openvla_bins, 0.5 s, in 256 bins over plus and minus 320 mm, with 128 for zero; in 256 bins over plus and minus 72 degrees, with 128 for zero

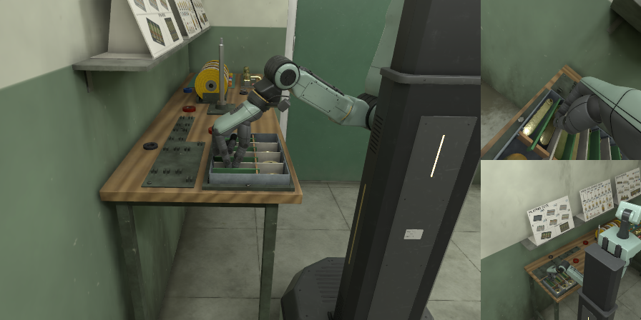R -24 8 849, -1 92 40, -100 3 -9, 0, tips 19 47 149, 22 63 151, 8 53 90, -14 48 79. Base. Camera 407, 2 -90 -43

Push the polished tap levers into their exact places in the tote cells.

129 133 131 128 128 128 0 128 129 127 128 128 128 128 128 125 128 128 126 128 128 128
